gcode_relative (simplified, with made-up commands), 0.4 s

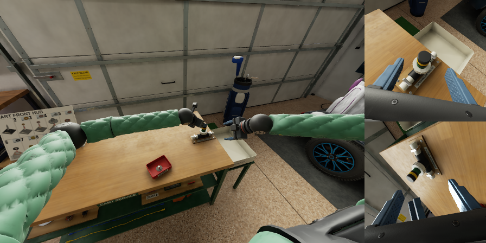R 593 -408 206, 64 25 -73, -77 24 -59, 80. L 725 -294 192, 43 -63 -65, -83 -56 0, 75. Head -14 38. Camera 145 -27 698, 76 -19 -62, -24 -97 0

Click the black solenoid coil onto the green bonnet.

T1 G91 G1 X0.1 Y-0.3 Z-0.3
T2 G91 G1 X-8.1 Y11.2 Z-2.8
